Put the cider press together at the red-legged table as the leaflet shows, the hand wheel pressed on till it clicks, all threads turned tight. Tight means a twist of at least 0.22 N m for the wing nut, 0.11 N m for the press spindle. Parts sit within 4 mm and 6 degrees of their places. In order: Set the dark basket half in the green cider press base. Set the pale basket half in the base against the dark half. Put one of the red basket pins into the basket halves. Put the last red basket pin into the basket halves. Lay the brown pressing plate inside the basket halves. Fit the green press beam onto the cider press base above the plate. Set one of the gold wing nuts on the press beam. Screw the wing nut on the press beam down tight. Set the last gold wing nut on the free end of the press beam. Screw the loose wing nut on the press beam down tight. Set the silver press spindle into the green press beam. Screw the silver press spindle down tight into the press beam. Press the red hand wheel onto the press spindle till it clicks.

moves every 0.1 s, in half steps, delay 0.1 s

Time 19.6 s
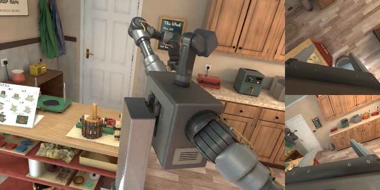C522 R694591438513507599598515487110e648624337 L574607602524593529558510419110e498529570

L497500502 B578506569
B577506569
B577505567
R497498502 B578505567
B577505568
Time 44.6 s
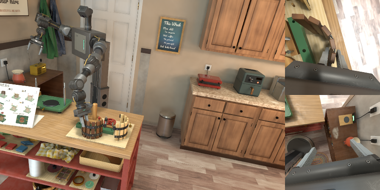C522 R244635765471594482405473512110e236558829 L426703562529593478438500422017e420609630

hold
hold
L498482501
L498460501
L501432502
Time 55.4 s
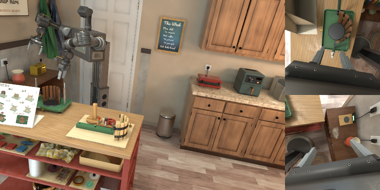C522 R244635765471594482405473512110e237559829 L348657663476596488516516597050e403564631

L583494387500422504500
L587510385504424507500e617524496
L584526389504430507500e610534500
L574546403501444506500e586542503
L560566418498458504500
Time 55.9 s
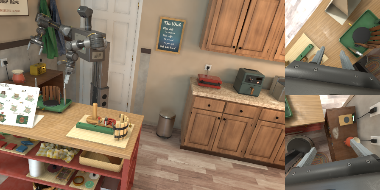C522 R244635765471594482405473512110e236559829 L368657636485596475455516588050e428566630

L539576445497476502500
L524576466497486502500e521562496
L511562484e510552496
L506544494
L502526499
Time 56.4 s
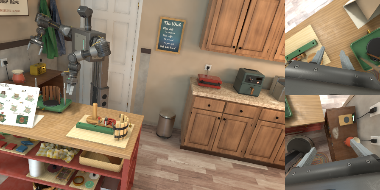C522 R244635765471594482405473512110e236559829 L377673623489595471436516576050e438579630

L498516501500500500500
hold
hold
hold
hold
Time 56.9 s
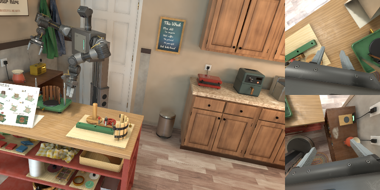C522 R244635765471594482405473512110e237559829 L377677622489595471436516576050e437582630

B500500501
B500500509
B500500525
R501500497 L504500500 B500500543
B500500556
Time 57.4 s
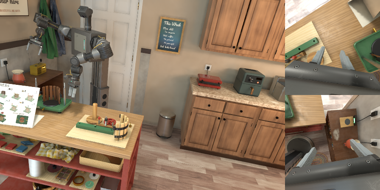C522 R244635759472594481404473508110e235559824 L384677623490595470433516573050e442582632

R506498494 B500500565
B500500568
L503500501 B500500565
B500500557
L498498504 B500500544
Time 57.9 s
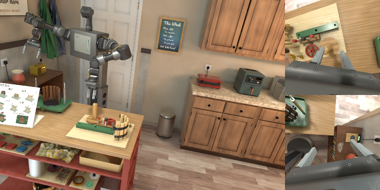C522 R254635726477594475405473485110e229559789 L423677627497595469418516555050e475582649

B500500527
R497500502 L496500500
L494500499
hold
hold
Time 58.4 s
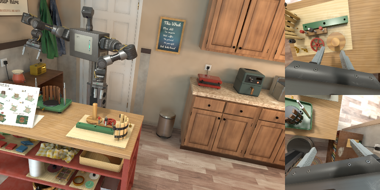C522 R258635718479594473406473479110e229559775 L432677630499595469415516550050e486582658

R501500502
hold
hold
hold
L498498501
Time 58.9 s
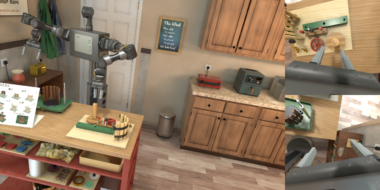C522 R258635718479594473406473479110e229559776 L432677630499595469415516550050e486582657

R498500501
hold
L503496498
L510480494500498500500
L522466486501494502500
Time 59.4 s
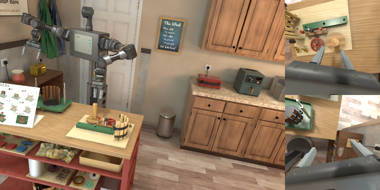C522 R258635718479594473406473479110e229559776 L432677630499595469415516550050e486582657

L542462476499488503500
L564468463498482504500
L588476448497472502500
L603484439497462502500
L613492432496454505500
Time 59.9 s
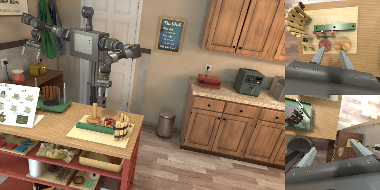C522 R258635719479594473406473479110e229559776 L446669621502595468408514536050e496581665

L615500431495450508500e534506533
L618506429494448509500
L617510430492448510500
L615516431490452511500
L608526435490458511500
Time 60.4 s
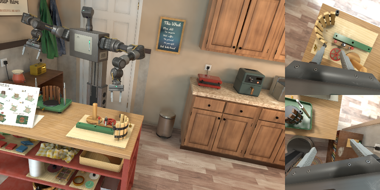C522 R258635718479594473406473479110e229559776 L475670604509594466400508494050e503583672

L595540441491466508500
L577550453493476507500
L552556466493486504500
L530554479497494502500
L513546490
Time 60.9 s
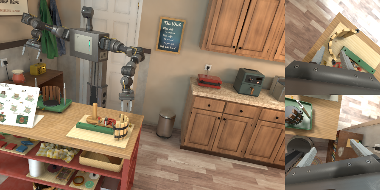C522 R258635718479594473406473479110e229559776 L494681593511592463404500472050e503588671

L505534492
L501520494
L500512496
hold
hold
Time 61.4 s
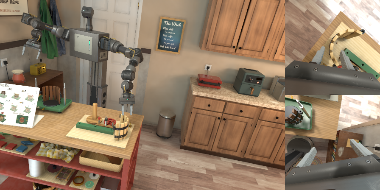C522 R258635718479594473406473479110e229559776 L495687591511592463404500472050e500591668

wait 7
L500502500500498500500
L502506499
L503508498
L505510497
L505512497498498501500
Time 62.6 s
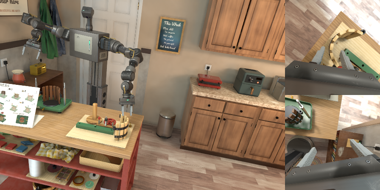C522 R258635718479594473406473479110e229559776 L496688591511592463404500471050e499591668

L505512497
L504510495
L502510496
L502512496
L502512496
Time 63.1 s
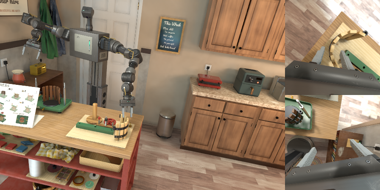C522 R258635718479594473406473479110e229559776 L497691590511592463405499470050e498593667

L501510494
L500510496
L502512496
L502512496499500498500
L502512496
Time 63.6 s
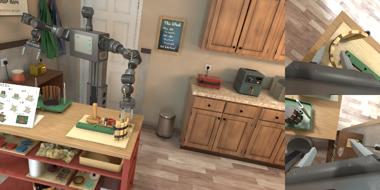C522 R258635718479594473406473479110e229559776 L497694589511592463405499470050e496594665

L500510496
L502510496
L501510494
L502512496
L501512494
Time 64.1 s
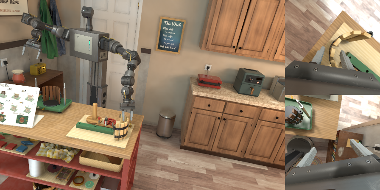C522 R258635718479594473406473479110e229559776 L497697587512592462405500470050e495596664

L502512496
L500510496
L501510497
L501510494
L501512494
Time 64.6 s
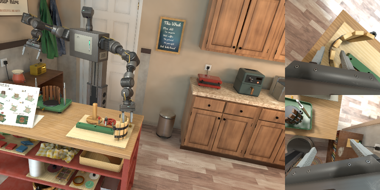C522 R258635718479594473406473479110e229559776 L498700586512592462405500470050e493598663

L501512494
L502512496
hold
hold
hold
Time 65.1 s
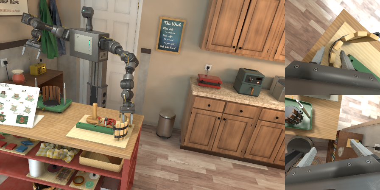C522 R258635718479594473406473479110e229559776 L498702585512592462405500470050e490600661

L500500500500500500460
L500500500500500500460
L500500500500500500460
hold
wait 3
L498500501500500500460
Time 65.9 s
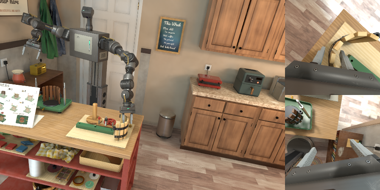C522 R258635718479594473406473479110e229559776 L498702585512592462405500470040e490600661

hold
hold
L502500499
hold
hold
hold
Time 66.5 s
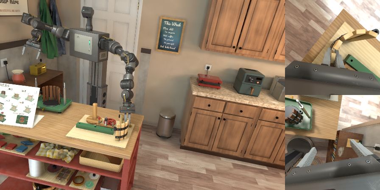C522 R258635718479594473406473479110e229559776 L498702585511592462404500470012e490600661

L500480500
L500458500
L497430499
L492412503
L481392507500502500500
L469380510500504500500
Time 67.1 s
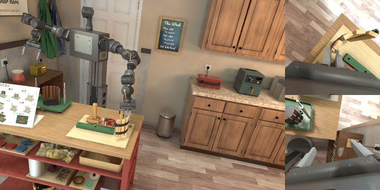C522 R258635718479594474406473479110e229559776 L498691585512592463405500470012e495594664

L447376517502508499500
L428384524502510496500e512448511
L403400529504516495500
L385422534505520497500
L369446539505526497500
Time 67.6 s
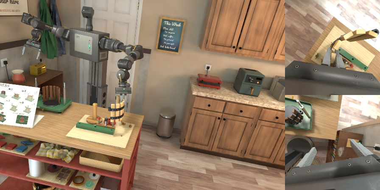C522 R258635718479594473406473479110e229559776 L484664590512592463403503477012e500582668

L364464542503530498500
L360480544503534498500
L360488544504536500500e457480468
L356490545503538498500e446478463
L356490545503540498500e438474461
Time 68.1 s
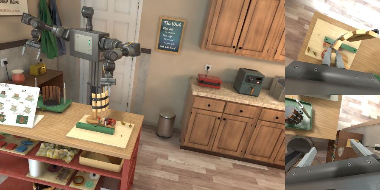C522 R258635718479594473406473479110e229559776 L452656599505593465400506502012e493577663

L357490546502542496500
L357490546502544496500
L359490545501542497500
L360490544501542497500
L361492546501542497500e406482466
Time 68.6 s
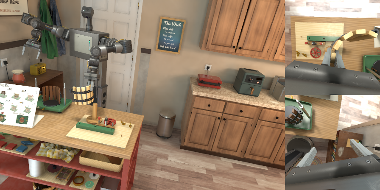C522 R258635718479594473406473479110e229559776 L418654610496594466407510537012e475572652

L361490546499544498500e402482471
L359490545499544498500e398482476
L360490547499542498500e394484481
L361490546500540500500e388488487
L361490546498538501500e390490493
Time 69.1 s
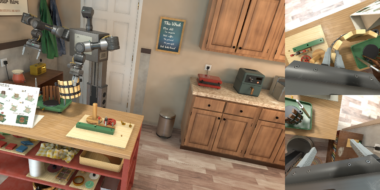C522 R258635718479594473406473479110e229559776 L384652620487594469427512567012e450568645

L363492545498536501500e388494498
L361496546499534503500e387500504
L362508548504532510500e406518504
L367528547509532515500e424540502
L380554541513528518500e439560500
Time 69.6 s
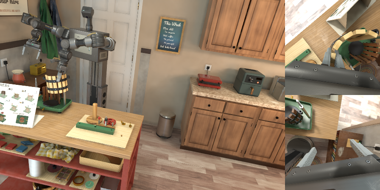C522 R257635718479594473406473479110e229559776 L349652631477594474450511586012e423567645

L397578535513522518500e444574501
L423598527508514514500e453580503
L448608518503510508500
L471606511
L486596508
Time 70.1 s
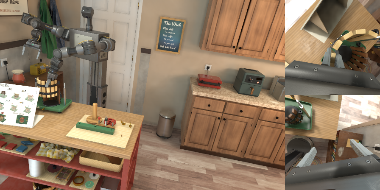C522 R258635718479594473406473479110e229559776 L326672639464592487465500594012e408584646

L498576515
L506556525
L509536530
L507522526
L503512520
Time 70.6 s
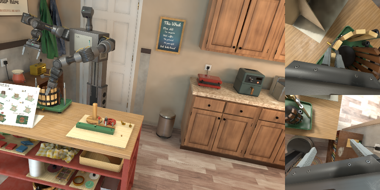C522 R258635718479594473406473479110e229559776 L324689644463592487466500594012e405597647

L503508512
hold
hold
hold
hold
